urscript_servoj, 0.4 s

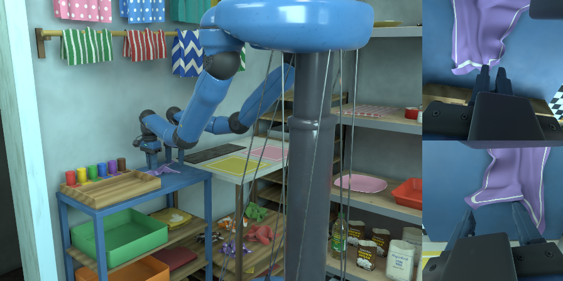R joints -17 34 65 2 -99 -81, 607 -43 773, -1 3 -100, 99 16 0, 62. L joints -13 33 67 2 -100 -77, 616 84 778, 0 -4 -100, -100 0 0, 14. Torso joints 598. Base. Camera -748 1151 1323, 66 -71 -24, -73 -68 -1
servoj([-0.3038, 0.5955, 1.1356, 0.0317, -1.7280, -1.4213]) # right
rq_move(88) # right
servoj([-0.2256, 0.5834, 1.1699, 0.0384, -1.7443, -1.3383]) # left
rq_move(217) # left
set_torso([0.598])
set_base([0.000, 0.000, 0.0000])

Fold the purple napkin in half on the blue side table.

servoj([-0.3072, 0.5987, 1.1132, 0.0349, -1.7065, -1.4357]) # right
servoj([-0.2294, 0.5831, 1.1571, 0.0305, -1.7282, -1.2736]) # left
rq_move(203) # left
set_base([0.000, 0.000, -0.0002])
